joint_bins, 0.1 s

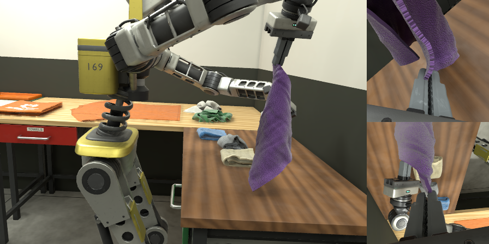R joints 116 44 -94 89 128 -91 129, 443 -146 1177, -8 40 -91, -98 -18 1, 3. L joints 65 14 -69 63 114 -68 -116, 487 -74 948, -24 -79 -56, -59 58 -57, 3. Torso joints 434. Base. Camera 173 -966 1184, 2 97 -22, 100 -1 5

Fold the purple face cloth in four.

127 131 129 130 129 129 128 6 129 133 126 138 125 131 140 2 128 128 128 128
